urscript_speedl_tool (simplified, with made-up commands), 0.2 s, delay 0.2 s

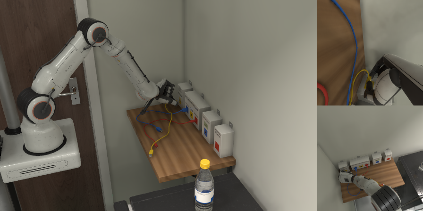R 59 895 1703, 77 58 27, -31 -3 95, 2, tips 24 49 154, 26 81 157, 9 64 89, -15 61 79, -31 59 72. Base. Camera 936, -2 47 88, 100 4 0

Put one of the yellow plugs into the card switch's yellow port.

speedl(in_tool([0.000, 0.001, 0.002, 0.00, 0.00, 0.00]), a=5)
rq_move(255)
set_thumb([0.000, 0.000, 0.000])
set_index([0.000, 0.000, 0.000])
set_middle([0.000, 0.000, 0.000])
set_ring([0.000, 0.000, 0.000])
set_little([0.000, 0.000, 0.000])
set_base([0.000, 0.000, 0.00])
